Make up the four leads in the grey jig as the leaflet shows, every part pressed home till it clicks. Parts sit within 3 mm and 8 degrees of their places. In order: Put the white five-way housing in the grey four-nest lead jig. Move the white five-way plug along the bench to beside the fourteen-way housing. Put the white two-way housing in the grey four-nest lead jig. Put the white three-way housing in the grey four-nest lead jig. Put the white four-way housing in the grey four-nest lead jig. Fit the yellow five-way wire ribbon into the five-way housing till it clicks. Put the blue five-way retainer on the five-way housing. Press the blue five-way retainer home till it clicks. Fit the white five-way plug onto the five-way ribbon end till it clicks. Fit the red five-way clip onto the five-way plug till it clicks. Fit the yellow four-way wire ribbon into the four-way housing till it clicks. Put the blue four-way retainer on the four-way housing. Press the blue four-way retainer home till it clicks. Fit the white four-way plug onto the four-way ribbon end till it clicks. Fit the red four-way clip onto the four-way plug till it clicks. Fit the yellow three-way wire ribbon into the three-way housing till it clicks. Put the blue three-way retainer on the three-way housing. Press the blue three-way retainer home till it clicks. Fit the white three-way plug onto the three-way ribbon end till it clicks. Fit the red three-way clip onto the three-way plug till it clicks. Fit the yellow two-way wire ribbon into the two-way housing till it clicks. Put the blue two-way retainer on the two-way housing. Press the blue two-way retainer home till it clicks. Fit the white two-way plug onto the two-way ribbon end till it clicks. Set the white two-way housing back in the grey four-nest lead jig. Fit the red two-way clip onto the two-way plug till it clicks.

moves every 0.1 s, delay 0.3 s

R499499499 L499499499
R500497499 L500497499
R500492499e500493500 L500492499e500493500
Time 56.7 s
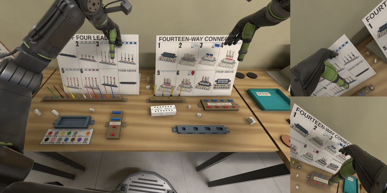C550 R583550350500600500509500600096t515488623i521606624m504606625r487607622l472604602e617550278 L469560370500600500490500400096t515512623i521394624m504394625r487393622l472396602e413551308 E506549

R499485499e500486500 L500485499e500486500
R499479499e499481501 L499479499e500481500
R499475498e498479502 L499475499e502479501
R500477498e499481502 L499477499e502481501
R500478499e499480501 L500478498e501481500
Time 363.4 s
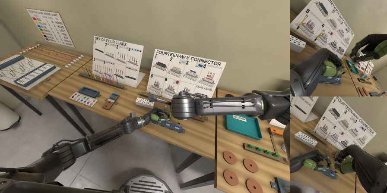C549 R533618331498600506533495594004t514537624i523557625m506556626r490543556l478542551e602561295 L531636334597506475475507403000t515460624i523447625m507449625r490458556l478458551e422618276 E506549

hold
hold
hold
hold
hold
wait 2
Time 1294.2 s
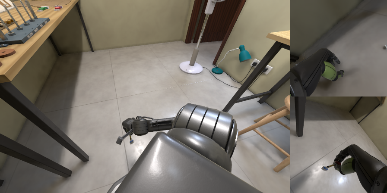C545 R477660334500600501437499577003t515536624i523555625m506554626r490543556l478542551e570606321 L394725189499600501595501531014t515473624i515433625m506456574r490460566l479461560e425612159 E446546

B502500489
B502500490
B502499491
B502499491
B502500492
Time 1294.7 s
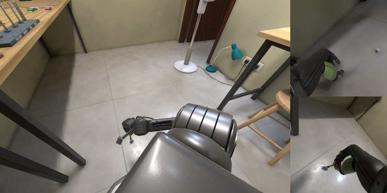C545 R477660334500600501436499577003t515536624i523555625m506554626r490543556l478542551e570606321 L394725188499600501595501532014t515473624i515433625m506456574r490460566l479461560e425612158 E446546

B501500494
B501500495
B501500495
B501500496
hold
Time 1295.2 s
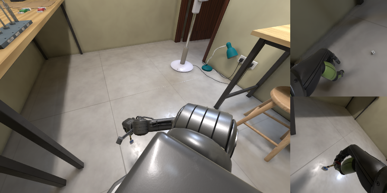C545 R476660334500600501436499577003t515536624i523555625m506554626r490543556l478542551e569606321 L395725187499600501595501532014t515473624i515433625m506456574r490460566l479461560e426612157 E446546

B500500499
B501500496
B503499484
B507499467
B511498452
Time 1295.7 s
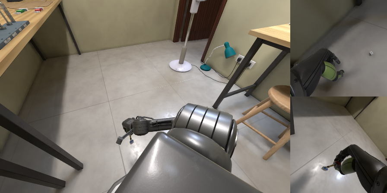C546 R478664331500600501435499576003t515536624i523555625m506554626r490543556l478542551e570609320 L398728184499600501594501533014t515473624i515433625m506456574r490460566l479461560e429616154 E446546

B512498444
B511498446
B509498456
Rt500513496m499492496 B506499472
hold
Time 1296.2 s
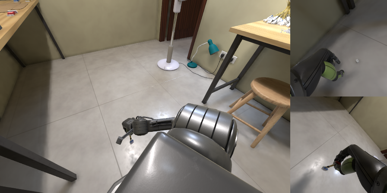C545 R477662334500600501438500578003t515536624i523555625m506554626r490543556l478542551e569607319 L392727189499600501595501530014t515473624i515433625m506456574r490460566l479461560e422614158 E446546

hold
hold
hold
hold
E504500
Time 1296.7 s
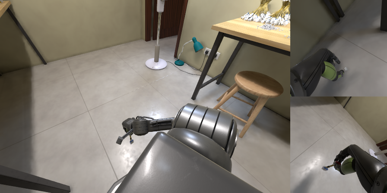C545 R473662335500600501437499578003t514536624i523555625m506554626r490543556l478542551e565608321 L388727190499600500595501531014t515473624i515433625m506456574r490460566l479461560e419615160 E446546

E517501
E540501
E568502
E597502
E622503
E642504
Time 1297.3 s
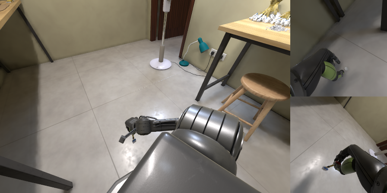C545 R476662336500600501440499580003t514536624i523555625m506554626r490543556l478542551e568608319 L386727195499600501596501527014t515473624i515433625m506456574r490460566l479461560e416614163 E451546

E657504
E666504
E669504
E666505
E656504
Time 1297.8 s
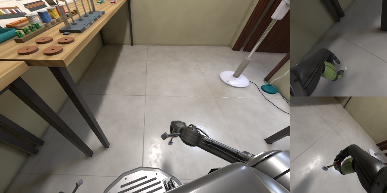C546 R542661327501600501493499600003t514536624i523555625m506554626r490543556l478542551e609606263 L390725257500600501595501470014t515473624i515433625m506456574r490460566l479461560e397613214 E492547

E640504
E618503
E592503
E562502
hold
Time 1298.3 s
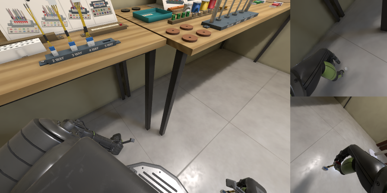C548 R601661258501600500574499567003t514536624i523555625m506554626r490543556l478542551e592606166 L452726335501600501535501407014t515473624i515433625m506456574r490460566l479461560e423613303 E537548

hold
hold
hold
hold
hold
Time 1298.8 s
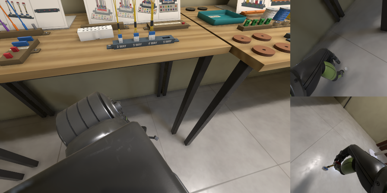C549 R610660216501600500595499531003t514536624i523555625m506554626r490543556l478542551e564605134 L504725346501600501495501400014t515473624i515433625m506456574r490460566l479461560e464612328 E557549

hold
L500507501
L499514502500499501500
L499517503
L500516503500499500500
L500515503500499500500
L499514503500499501500
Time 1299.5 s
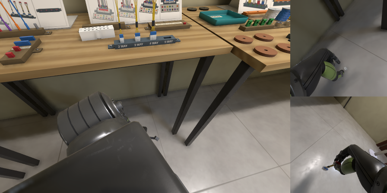C549 R610660215501600500595499531003t514536624i523555625m506554626r490543556l478542551e563605134 L505728346500600501495501400014t515473624i515433625m506456574r490460566l479461560e467614326 E557549

L500508502
L500502500
L500500500
hold
hold
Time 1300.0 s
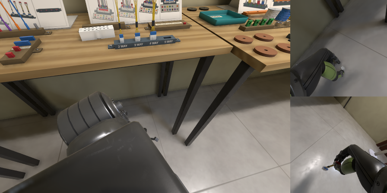C549 R610660215501600500595499531003t514536624i523555625m506554626r490543556l478542551e563605134 L504736348500600500496500400014t515473624i515433625m506456574r490460566l479461560e472619320 E557549

hold
L500503499t500498500i500502500
L500506499t501493499i501506499m500500498r500500498l500500498
L500507499t500498500i500501500m500501500r499500500l501500500
L500507500t500495499i500505499m500500499r500500499l500500499
L500507500t500501500i499500500m500500501r500500501l500500501
L500505500t500496499i500504499m500500498r500500499l500500499
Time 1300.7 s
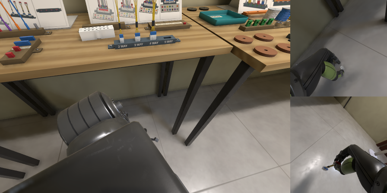C549 R610660215501600500595499531003t514536624i523555625m506554626r490543556l478542551e563605134 L504737347500600500496500400010t515471624i515436625m506456574r490460566l478461559e474620318 E557549

L500503500t500503501i500498501m500500501r500500501l500500501
hold
Lt500503501
Ll501500500
hold
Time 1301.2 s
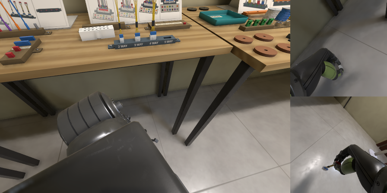C549 R610660215501600500595499531003t514536624i523555625m506554626r490543556l478542551e563605134 L504741347500600500496500400007t515469624i516438625m506457573r490460565l478461559e477623315 E557549

hold
Lt500495500i500505500
hold
Lt500495500i500506500
Lt500495500i501506500
Lt500495500i501506500
Lt500497499i501504499
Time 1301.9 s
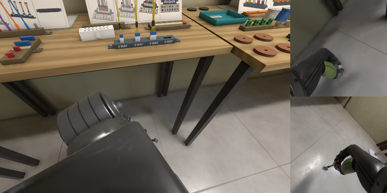C549 R610660215501600500595499531003t514536624i523555625m506554626r490543556l478542551e563605134 L504740347499600501496500400003t515466624i516441626m506457574r490460566l479461559e477623315 E557549

Lt500493497i501508496m500500497r500500497l500500498
hold
Lt501490497i501509497m500500497r500500497l501500497
Lm500500497r500500497
Lm500500497r500500497l501500498
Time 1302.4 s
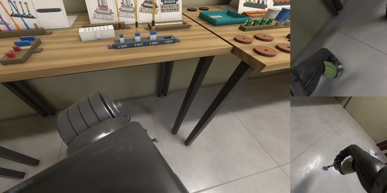C549 R610660215501600500595499531003t514536624i523555625m506554626r490543556l478542551e563605134 L504740347499600500496500400000t515465624i516444625m506456572r490460564l479461558e477623315 E557549

Lm500500497r500500497l500500498
hold
Lm500500497r500499498l500499498
hold
hold
Lt502491498m500499498r500499499l500499499
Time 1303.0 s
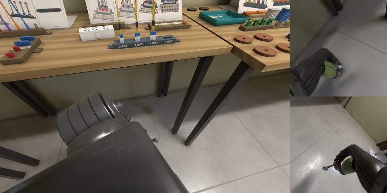C549 R610660215501600500595499531003t514536624i523555625m506554626r490543556l478542551e563605134 L504740347499600500496500400000t515465624i516443626m506456567r490460560l479460554e477623315 E557549

hold
hold
L501498500r499499499
L501497500
L500495500
L499493500
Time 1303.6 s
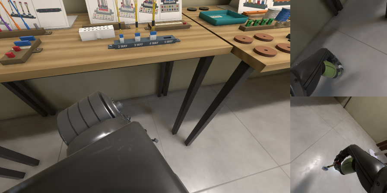C549 R610660215501600500595499531003t514536624i523555625m506554626r490543556l478542551e563605134 L504740347499600500496500400001t515465625i516443626m507455564r490459558l479459553e477623315 E557549

L499492501
L500491500
L500488500
L500488500e492491513
L500492500
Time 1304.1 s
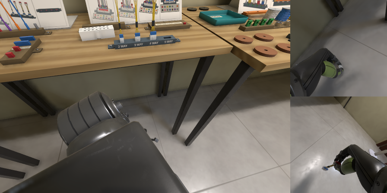C549 R610660215501600500595499531003t514536624i523555625m506554626r490543556l478542551e563605134 L504737348499600501496501400001t516465625i516443626m507455564r490458558l478459552e473620319 E557549

hold
hold
hold
L500500500
hold
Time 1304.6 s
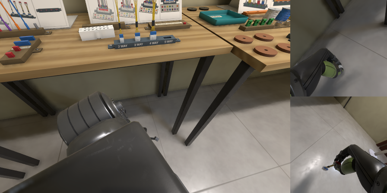C549 R610660215501600500595499531003t514536624i523555625m506554626r490543556l478542551e563605134 L504733347500600501496500400001t516465625i516443626m507455564r490458558l478459552e470617323 E557549

hold
B499498504
B499496513
B498493522
B497490531
B495487539
B495484548
B495482555
